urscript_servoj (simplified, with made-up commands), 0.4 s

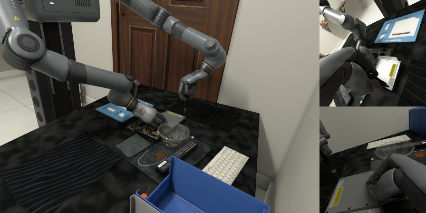R joints 36 12 -81 74 150 44 -26, 473 162 533, 25 74 -63, 95 -32 1, 0, tips 17 38 122, 24 50 125, 6 44 71, -13 40 63. L joints 40 47 -45 66 101 -89 -113, 523 278 620, 2 -6 -100, 60 80 -4, 7, tips 16 -34 123, 24 -57 124, 6 -59 124, -14 -43 56. Torso joints 526. Base. Camera 883 -468 960, -50 74 -44, 81 59 7
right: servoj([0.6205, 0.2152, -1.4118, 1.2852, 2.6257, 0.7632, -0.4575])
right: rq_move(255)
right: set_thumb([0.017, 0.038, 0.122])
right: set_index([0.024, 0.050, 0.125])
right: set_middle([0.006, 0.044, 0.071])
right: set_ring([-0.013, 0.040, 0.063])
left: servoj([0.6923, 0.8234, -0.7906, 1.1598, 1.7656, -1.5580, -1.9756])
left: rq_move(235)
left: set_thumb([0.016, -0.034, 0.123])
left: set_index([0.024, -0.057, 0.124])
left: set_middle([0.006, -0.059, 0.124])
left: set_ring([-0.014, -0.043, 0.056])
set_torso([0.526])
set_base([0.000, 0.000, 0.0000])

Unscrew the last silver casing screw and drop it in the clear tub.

right: servoj([0.6197, 0.2114, -1.4130, 1.2768, 2.6237, 0.7616, -0.4570])
right: set_thumb([0.016, 0.039, 0.122])
right: set_index([0.024, 0.052, 0.125])
right: set_middle([0.006, 0.044, 0.072])
left: servoj([0.3799, 1.0664, -0.6911, 1.6240, 1.6784, -0.9069, -1.1206])
left: rq_move(255)
left: set_thumb([0.021, -0.069, 0.106])
left: set_index([0.023, -0.039, 0.116])
left: set_middle([0.006, -0.039, 0.112])
left: set_ring([-0.013, -0.042, 0.057])
set_base([0.000, 0.000, 0.0003])
